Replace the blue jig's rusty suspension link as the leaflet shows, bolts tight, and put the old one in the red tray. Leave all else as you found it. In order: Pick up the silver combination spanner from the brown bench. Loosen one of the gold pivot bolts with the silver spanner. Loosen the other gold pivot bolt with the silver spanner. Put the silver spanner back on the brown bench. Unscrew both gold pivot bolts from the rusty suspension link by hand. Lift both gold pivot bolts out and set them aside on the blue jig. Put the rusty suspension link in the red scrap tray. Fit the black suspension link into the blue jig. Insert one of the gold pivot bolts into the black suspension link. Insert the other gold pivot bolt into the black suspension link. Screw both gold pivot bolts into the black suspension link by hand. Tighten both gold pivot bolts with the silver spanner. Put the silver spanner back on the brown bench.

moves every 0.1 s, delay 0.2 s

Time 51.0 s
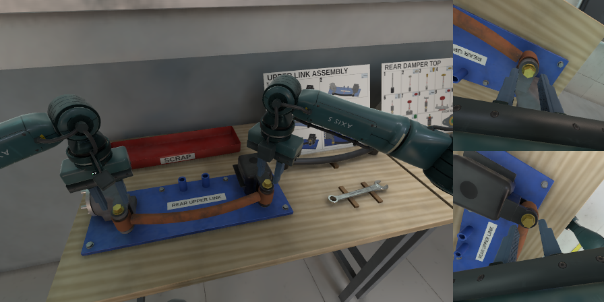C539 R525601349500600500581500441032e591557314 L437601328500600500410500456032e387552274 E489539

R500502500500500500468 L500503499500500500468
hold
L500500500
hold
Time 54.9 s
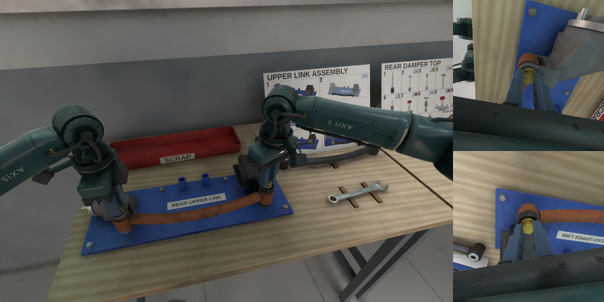C539 R525606349500600500419500441017e592552314 L437605328500600500477500597016e390565273 E489539

hold
R500500500500502500500 L500500500500502500500
R500500499500521500500 L500500500500520500500
R500500498499543500500 L500500500500542500500
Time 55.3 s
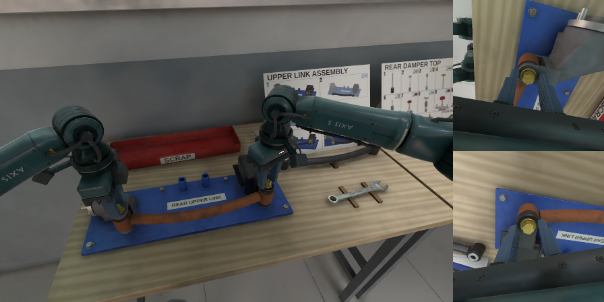C539 R525606349500600500419500441031e592552314 L437605328500600500477500597031e390565273 E489539

R500500499499554500500 L500500500500554500500
R500500500500557500500 L500500500500557500500
R500500500500557500500 L500500500499557499500
R500500500500557500500 L500500500499557499500
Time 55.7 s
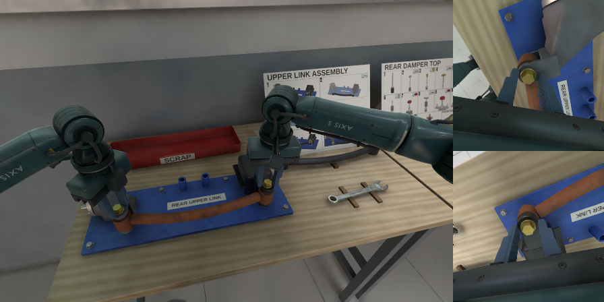C539 R525606349500600500400500502031e592553314 L437605328500600500540500592031e389563273 E489539

R500500500500558500500 L500500500500558500500
R500500500500557500500 L500500500500558500500
R500500500500557500500 L500500500500557499500
R500500501500557500500 L500500500500557499500
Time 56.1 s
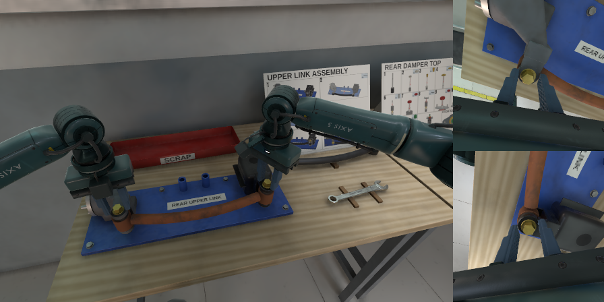C539 R525606349500600500438500578031e592554314 L437605328500600500596500528031e388560273 E489539

R500500500500557500500 L500500500499557500500
R500500500500558500500 L500500500499557500500
R500500500500558500500 L500499500500557499500
R500500500500557500500 L499500500500558499500
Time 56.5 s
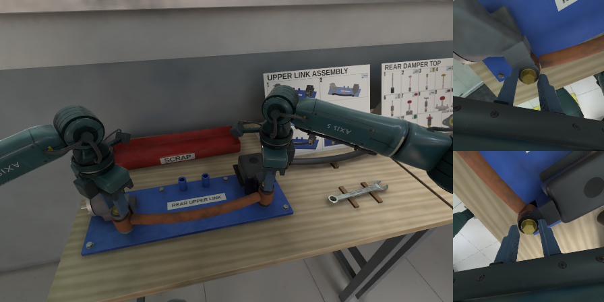C539 R525606349500600500519500598031e591556313 L437605328500600500583500445031e388558274 E489539

R500500500500557500500e500501500 L500500500499557500500
R500500500500557500500 L500500500499557500500
R501500500500557500500 L500500500500557499500
R500500500500557500500 L500500500500557499500
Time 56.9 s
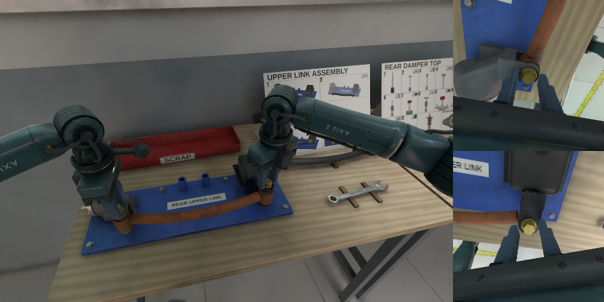C539 R525605349500600500588500548031e591558313 L437605328500600500511500401031e387556274 E489539

R500500500500557500500 L500500500499557500500
R500500501500557500500 L500500500499557500500
R500501500500557500500 L500500501500557499500
R500500500500558500500 L499500500500558499500
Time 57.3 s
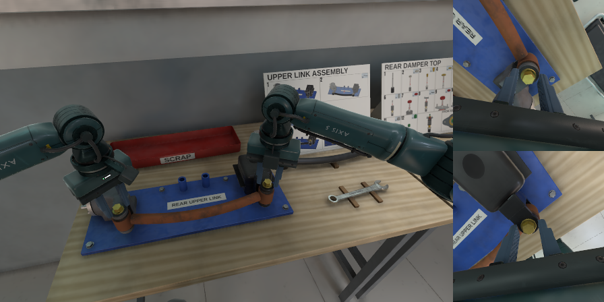C539 R525605349500600500593500464031e591559313 L437605328500600500431500427031e387554274 E489539

R500500500500557500500 L499500500499557500500
R500500500500556500500 L500500500499555500500
R500500500500538500500 L501500500500538500500
R500500500500515500500 L500499500500515500500
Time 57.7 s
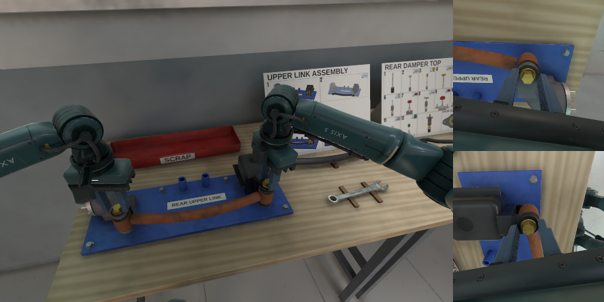C539 R525605349500600500533500405031e590562313 L437605328500600500400500505031e387552274 E489539

hold
L500500500500500500500
R500500500500499500469 L500501500500500500469
hold
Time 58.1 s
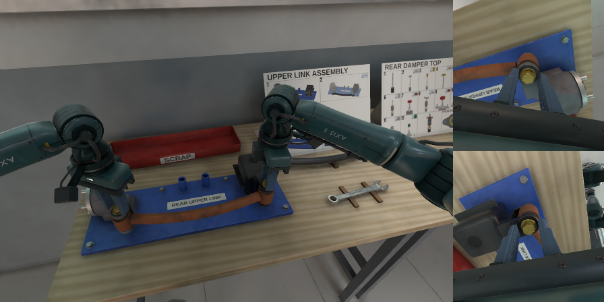C539 R525605349500600500509500400031e590563312 L437604328500600500404500529031e387552274 E489539

L500500500
hold
R500500500500499500500 L500500500500498500500
R500500500500481500500 L500500500500480500500
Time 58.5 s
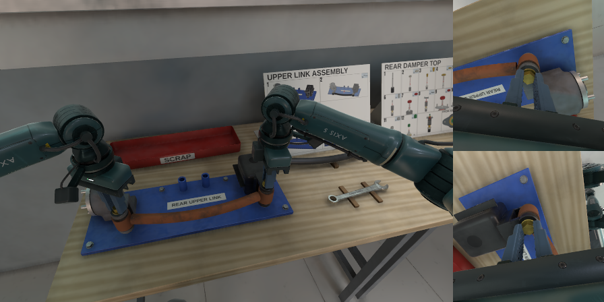C539 R525605349500600500510500400016e590563312 L437605328500600500404500529017e387552274 E489539

R500500500500457500500 L500500500501457501500
R500500500500445500500 L500500500501446501500
R500500500500443500500 L500500500501443500500
R500500500500443500500 L500500500501443501500
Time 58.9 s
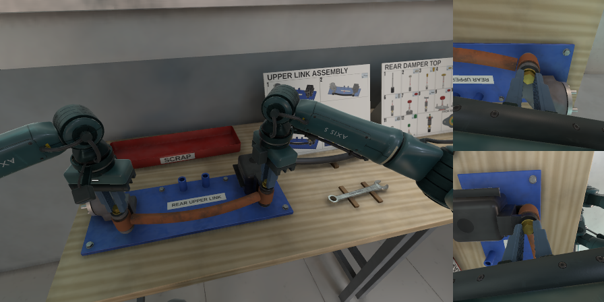C539 R525605349500600500550500413016e590562313 L437605328500600500401500486016e387553274 E489539

R500500500500443500500 L500500500500443501500
R500500500500443500500 L500500500501443501500
R500500500500443500500 L500500500501443501500
R500500500500443500500 L500500500500443501500e500500500
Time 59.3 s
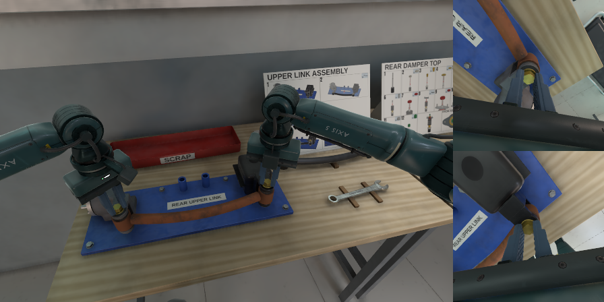C539 R525605349500600500598500482016e591560313 L437604328500600500446500416016e387554274 E489539

R500500500500443500500 L500500500500443501500
R500500500500442500500 L500500500501442501500
R500500500500442500500 L500500500501442501500
R500500500500443500500 L500500500500443501500
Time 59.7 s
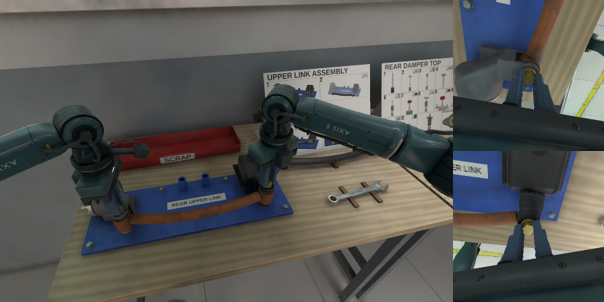C539 R525605349500600500577500564016e591558313 L437604328500600500530500405016e387555274 E489539

R500500500500443500500 L500500500500443501500
R500500500500442500500 L500500500501442501500
R500500500500443500500 L500500500501443501500
R500500500500443500500e501492501 L500500500500443501500
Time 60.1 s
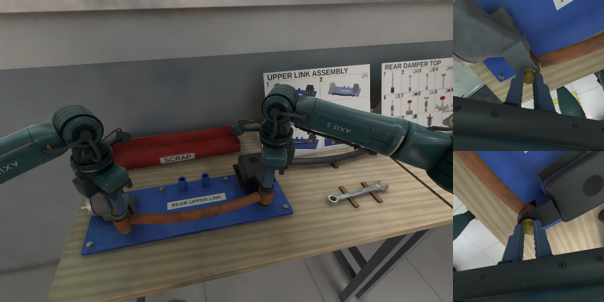C539 R525605349500600500500500600016e591556314 L437604328500600500592500462016e388558274 E489539

R500500500500443500500 L500500500500443501500
R500500500500442500500 L500500500500442501500
R500500500500443500500 L500500500500443501500
R500500500500443501500 L500500500500443501500
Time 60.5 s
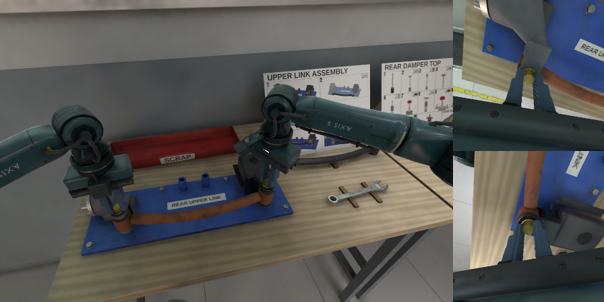C539 R525605349500600500424500565016e592554314 L437604328501600500589499546016e388560273 E489539

R500500500500443501500 L500500500500443502500
R500500500500442500500 L500500500500443502500
R500500500500444500500 L500500500500444501500
R500500500500463500500 L500500500500462500500
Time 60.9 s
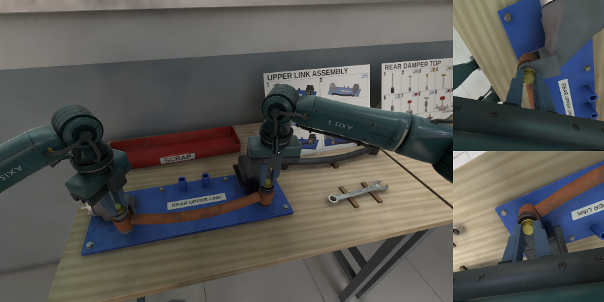C539 R525605349500600500401500483016e592552314 L437604328500600500522500598016e389563273 E489539

R500500500500485500500 L500500500500485500500
hold
hold
R500500500500500500515 L500500500500500500515
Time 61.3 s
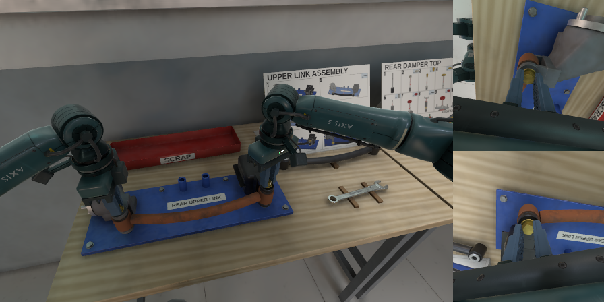C539 R525605349500600500419500442016e592552314 L437604328500600500477500597016e390565273 E489539

hold
hold
hold
R500500500500502500500 L500500500500502500500
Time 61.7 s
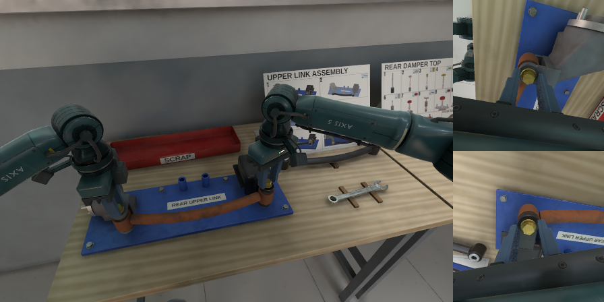C539 R525605349500600500419500442031e592552314 L437604328500600500477500597031e390565273 E489539

R500500500500520500500 L500500500500520500500
R500500500500542500500 L500500500500542500500
R499500500500554500500 L500500500500554500500
R499500500500557500500 L500500500500557500500
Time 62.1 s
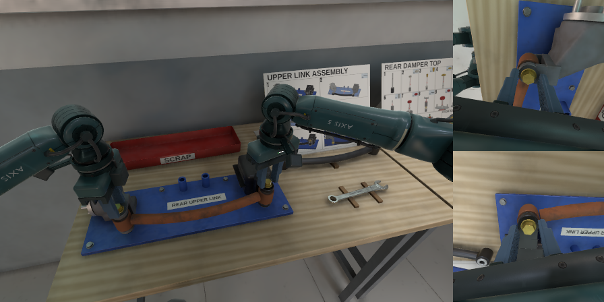C539 R525605349500600500408500460031e592552314 L437604328500600500498500600031e390564273 E489539

R500500500500558500500 L500500500499558500500
R501500500500557500500 L500500500499557500500
R500500500500557500500 L500499500500557499500
R500500500500557500500 L499500500500557499500
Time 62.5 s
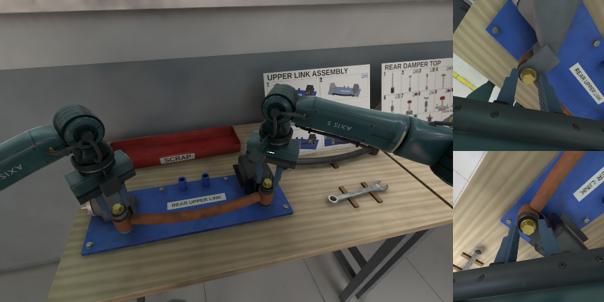C539 R525605349500600500410500544031e592554314 L437605328500600500575501566031e389562273 E489539

R500500500500557500500 L500500500499557499500
R500500500500558500500e500500500 L500500500499557500500
R500501500500558500500 L500500500500557500500
R500500500500557500500 L500500500500558499500
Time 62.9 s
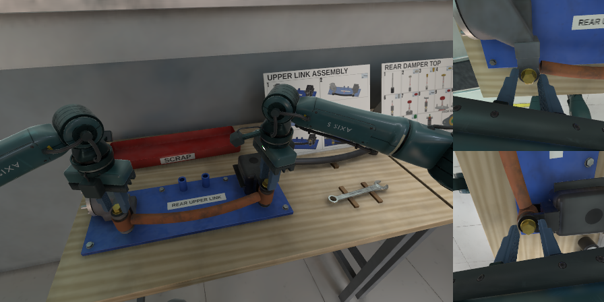C539 R525605349500600500476500597031e592555314 L437604328500600500599500486031e388559273 E489539

R500500500500557500500 L500500500500558499500
R500500500500557500500 L500500500499557499500
R500500500500557500500 L500500500499557500500
R500500500500557500500 L500500501500557500500
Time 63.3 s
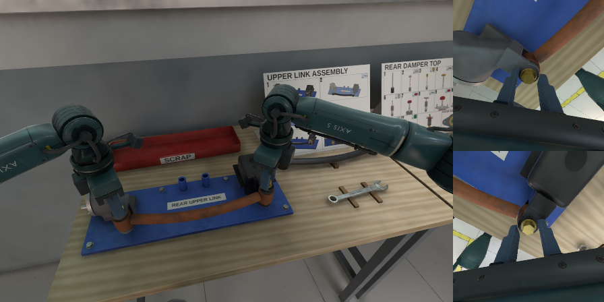C539 R525605349500600500559500581031e591556314 L437604328500600500552500415031e387557273 E489539

R500500500500558500500 L500500500500557499500
R500500500500557500500 L500500500499557499500
R500500500500557500500 L500500500499557500500
R500500500500557500500 L500500500500558500500
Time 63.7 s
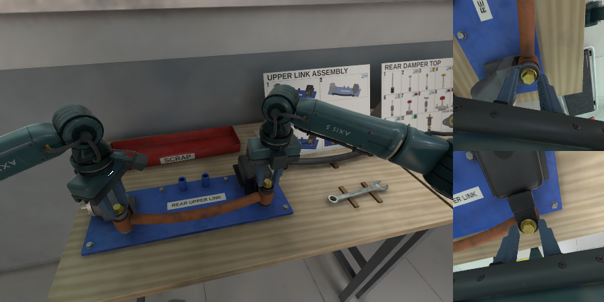C539 R525605349500600500600500506031e591559313 L437604328500600500469500405031e387555274 E489539

R500500500500557500500 L500500500500558499500
R500500500500557500500 L499499500499557499500
R500500500499557500500 L499500500499557500500
R500500500499556500500 L500500500500555500500
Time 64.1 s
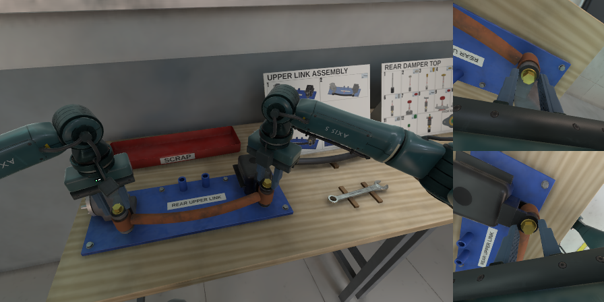C539 R525605349500600501569500428031e590561313 L437604328500600500407500464031e387553274 E489539

R500500500500538500500 L501500500500537500500
R500501500500515500500 L500500500500515500500
hold
hold
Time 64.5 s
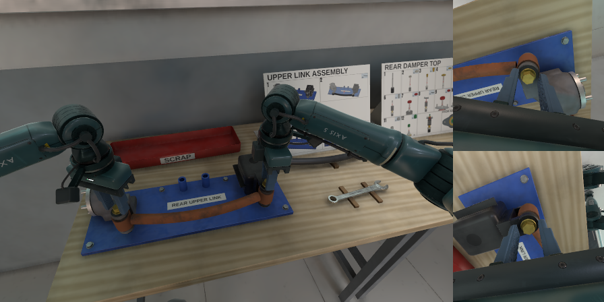C539 R525605349500600500510500400031e590563313 L437604328500600500404500528031e387552274 E489539

R500499500500499500469 L500500500500500500469
hold
R500500500
hold
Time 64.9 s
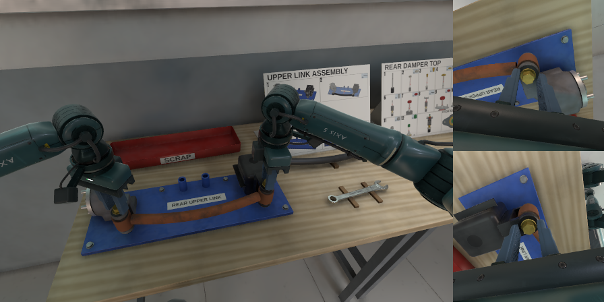C539 R525605349500600500510500400023e590563312 L437604328500600500404500529023e387552274 E489539

R500500500500499500500 L500500500500498500500
R500500500500481500500 L500500500500480500500
R500500500500457500500 L500500500500457500500
R500500500500445500500 L500500500500445501500
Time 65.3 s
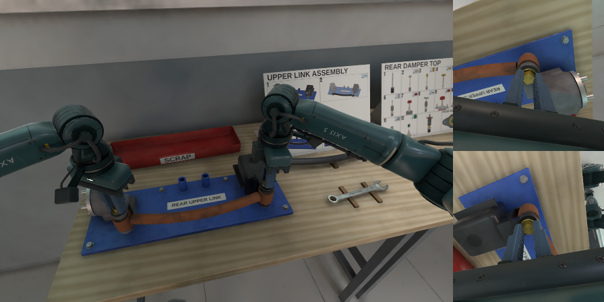C539 R525605349500600500514500401016e589563313 L437604328500600500403500524016e387552274 E489539

R500500500500443500500 L500500500501443501500
R500500500501443500500 L500500500501443501500
R500500500501443500500 L500500500500443501500
R500500500500443500500 L500500500500443501500e500500500
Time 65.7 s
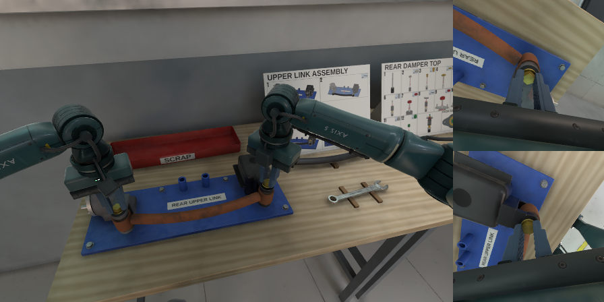C539 R525605349500600500582500443016e590561313 L437604328500600500416500446016e387554274 E489539

R500500500500443500500 L500500500501443501500
R500500500500443500500 L500500500501443501500
R500500500500442500500 L500500500500442501500
R500500500500443500500 L500500500500443501500
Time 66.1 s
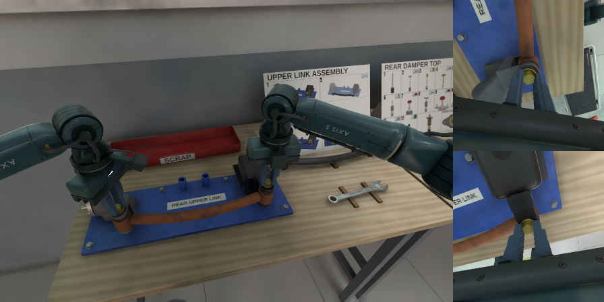C539 R525605349500600500597500525016e591559313 L437604328500600500487500401016e387555274 E489539

R500500500500443500500 L500500500500443501500
R500500500500443500500 L500500500500443501500
R500500500500443500500 L500500500500443501500
R500500500500442500500 L500500500500442501500
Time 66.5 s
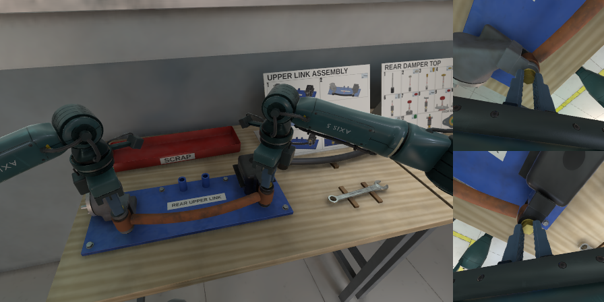C539 R525605349500600500543500590016e591557313 L437604328500600500568500426016e387557274 E489539

R500500500500442500500e501493501 L500500500501442501500
R500500500500443500500 L500500500500443501500
R500500500500443500500 L500500500500443501500
R500500500500443500500 L500500500500443501500
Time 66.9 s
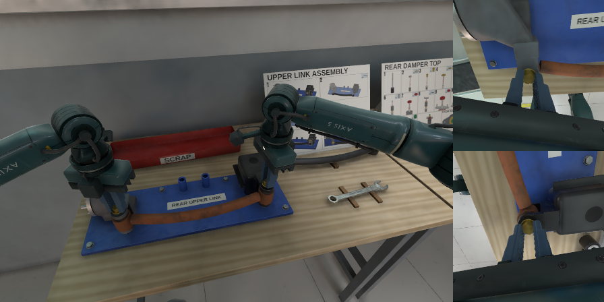C539 R525605349500600500458500591016e592555314 L437604328501600500600499505016e388559273 E489539

R500500500500442500500 L500500500500442501500
R500500500500443500500 L500500500500443501500
R500500500500443500500 L500500500500443501500
R500500500500443500500 L500500500500443501500e502503501
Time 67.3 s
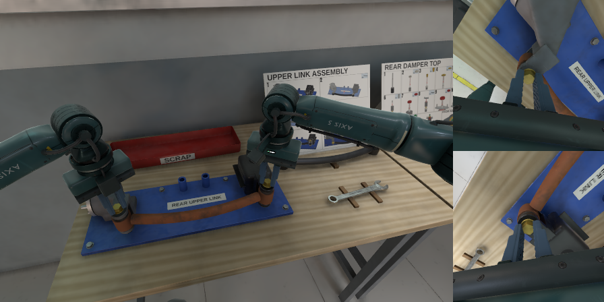C539 R525605349500600500403500526016e592553314 L437604328501600500560499580016e389562273 E489539

R500500500500444500500 L500500500500444501500
R500500500500462500500 L500500500500462501500
R500500500500485500500
hold
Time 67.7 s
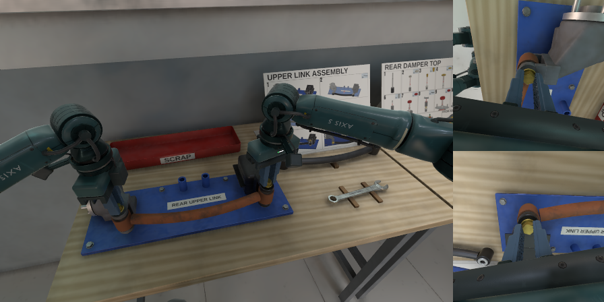C539 R525605349500600500415500447016e592552314 L437604328501600501483500599016e389563273 E489539

hold
R500500500500500500515 L500500500499500501515
hold
hold
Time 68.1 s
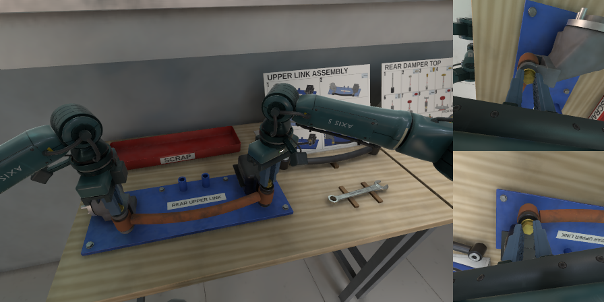C539 R525605349500600500419500442016e592552314 L437604328500600500477500597016e389564273 E489539

L500500500500500500500
R500500500500509500500 L500500500500509500500
R500500500500532500500 L500500500500531500500
R500500500500550500500 L500500500500549499500
